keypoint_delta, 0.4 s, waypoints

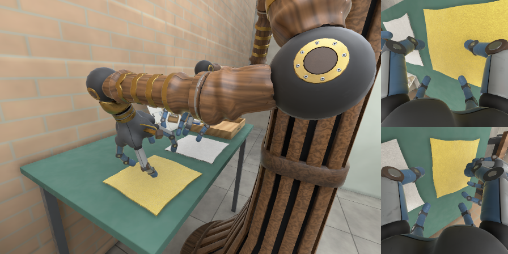R -25 240 678, -30 86 -42, -93 -36 -8, 129, tips 0 -75 179, 75 0 179, 0 74 179, -74 0 179. L -121 286 552, 29 86 41, 22 36 -91, 130, tips 0 75 179, 74 0 179, 0 -75 179, -74 0 179. Base. Camera 378, 1 31 95, 100 -4 0

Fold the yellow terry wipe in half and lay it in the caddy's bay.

R492547483499502497492494499t500500500i500500500m500500500r500500500 L510505500504499506503494503t500500501i500500500m500500500r500500500 B500500500
